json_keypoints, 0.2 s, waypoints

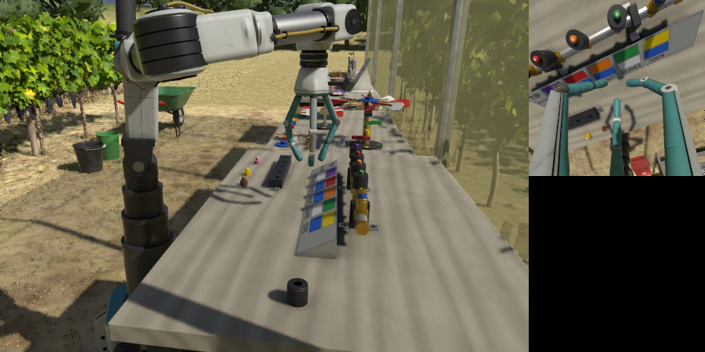R 409 -395 125, 0 -1 -100, -97 -24 0, 41, tips 0 -27 199, 23 14 199, -23 13 199. Base. Camera 103 -1270 387, 21 93 -31, 98 -22 0
{"arm": {"points": [409.1, -393.7, 245.1, 438.7, -387.2, 125.1, 379.7, -401.8, 125.2], "thumb": [0.0, -26.8, 199.2], "index": [23.2, 13.8, 199.4], "middle": [-23.1, 13.5, 199.4]}, "base": [0.0, 0.0, 0.000]}

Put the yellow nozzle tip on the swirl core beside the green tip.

{"arm": {"points": [370.9, -282.8, 216.1, 396.4, -267.3, 96.0, 344.6, -299.5, 96.3], "index": [23.9, 14.0, 199.4], "middle": [-23.7, 13.5, 199.3]}, "base": [-0.1, 0.1, 0.000]}
